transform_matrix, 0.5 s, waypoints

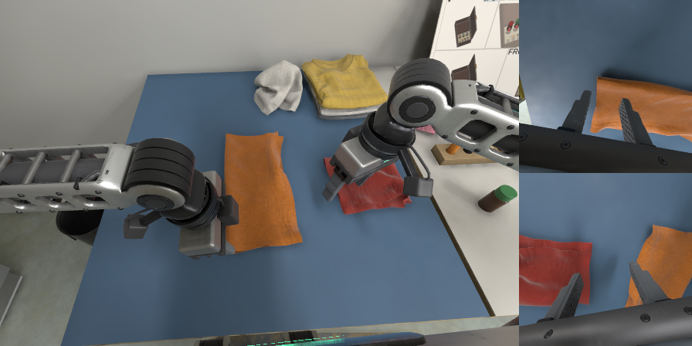R 346 -185 148, 2 13 -99, -41 90 11, 66. L 282 35 124, 5 -23 -97, 100 -2 6, 41. Base. Head -5 55. Camera 112 -6 544, 57 -5 -82, -9 -100 0
right matrix: -0.910 -0.413 0.024 0.346 -0.407 0.904 0.134 -0.185 -0.077 0.112 -0.991 0.148; gripper: 0.066
left matrix: 0.031 0.998 0.050 0.282 0.974 -0.019 -0.226 0.035 -0.225 0.056 -0.973 0.124; gripper: 0.041
base: 0.000 0.000 0.000
head: -0.088 0.959

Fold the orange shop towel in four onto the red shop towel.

right matrix: -0.651 -0.758 0.040 0.325 -0.742 0.647 0.177 -0.143 -0.160 0.085 -0.983 0.142; gripper: 0.058
left matrix: 0.030 0.999 0.042 0.281 0.974 -0.019 -0.225 0.035 -0.224 0.047 -0.973 0.115
